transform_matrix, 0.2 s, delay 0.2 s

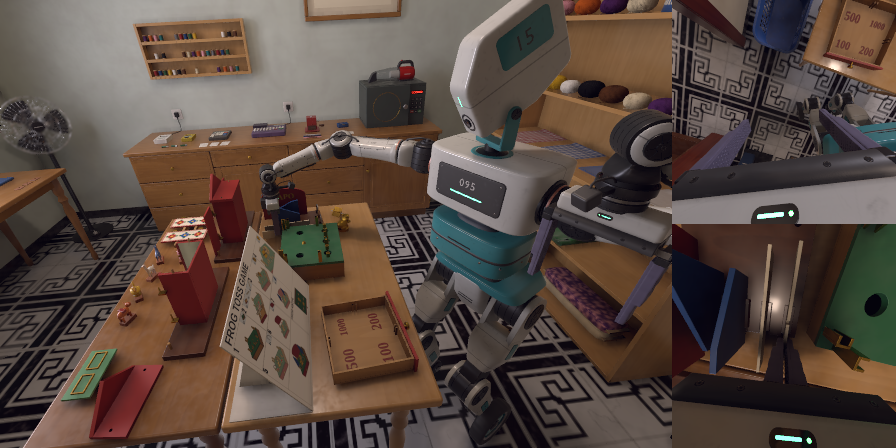R 471 -622 35, 0 0 -100, 35 94 0, 4. L 291 339 359, 0 0 -100, 0 -100 0, 128. Base. Camera 835 468 759, -43 -73 -53, -84 54 -5
right matrix: -0.936 0.351 0.000 0.471 0.351 0.936 -0.001 -0.622 0.000 -0.001 -1.000 0.035; gripper: 0.004
left matrix: 1.000 0.001 0.001 0.291 0.001 -1.000 -0.001 0.339 0.001 0.001 -1.000 0.359; gripper: 0.128
base: 0.000 0.000 0.000

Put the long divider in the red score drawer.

right matrix: -0.936 0.351 0.000 0.471 0.351 0.936 -0.001 -0.623 0.000 -0.001 -1.000 0.095; gripper: 0.000
